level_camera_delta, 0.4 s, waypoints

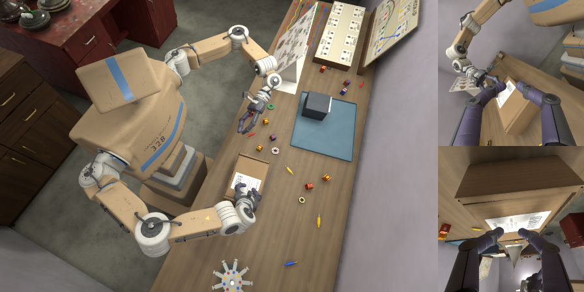R 99 880 232, 21 76 62, -90 -11 43, 24, tips 0 -21 146, 0 20 147. L 76 781 450, -53 33 -78, -43 69 59, 16, tips 0 17 146, 0 -16 147. Base. Camera 1785, -2 90 44, 100 3 0

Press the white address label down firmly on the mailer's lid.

R501515500500501499499t500500500i500500500 L500500500500500500501t500500500i500500500 B500500500
